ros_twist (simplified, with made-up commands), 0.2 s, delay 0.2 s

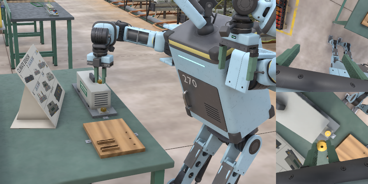R 405 -330 164, 0 0 -100, -65 76 0, 23. L 282 368 402, 0 0 -100, 0 -100 0, 110. Base. Camera 1115 1163 754, -49 -79 -36, -86 51 4

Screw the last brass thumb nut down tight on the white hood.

right_twist: {linear: {x: -0.037, y: -0.230, z: 0.010}, angular: {x: -0.01, y: 0.02, z: 0.76}}
right_gripper: {position: 0.000}
left_twist: {linear: {x: 0.000, y: 0.000, z: 0.000}, angular: {x: 0.00, y: 0.00, z: 0.00}}
left_gripper: {position: 0.110}
cmd_vel: {linear: {x: 0.000, y: 0.000}, angular: {z: 0.00}}
